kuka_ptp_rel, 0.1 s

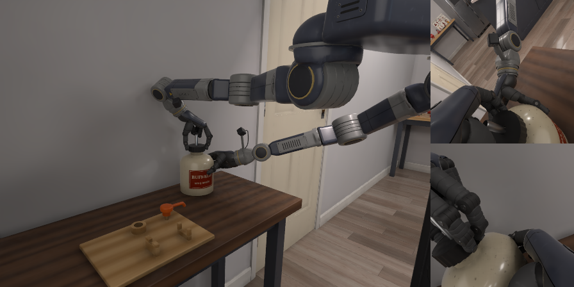R joints -16 59 -81 36 74 1 65, 592 281 89, -4 91 -40, 100 5 0, 96, tips 15 -21 119, 21 112 121, 4 111 123, -12 110 120, -28 103 103. L joints 5 85 85 32 -53 -112 -124, 589 302 176, 0 0 -100, 5 100 0, 55, tips 14 -11 125, 24 -81 126, 6 -81 125, -10 -43 56, -22 -42 51. Torso joints 575. Base. Camera -332 590 415, 91 -36 -23, -36 -93 1

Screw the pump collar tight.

R: PTP_REL {A1 0.00, A2 -0.09, A3 0.29, A4 0.03, A5 -0.08, A6 -0.09, A7 -0.21}
L: PTP_REL {A1 0.10, A2 0.00, A3 -0.04, A4 -0.13, A5 -0.01, A6 -0.07, A7 -0.09}
L: GRIP(57.0)
L: SET_thumb({thumb_x 0.1, thumb_y 2.2, thumb_z 0.1})
L: SET_index({index_x 0.0, index_y -1.7, index_z 0.0})
L: SET_middle({middle_x 0.2, middle_y -1.7, middle_z 0.1})
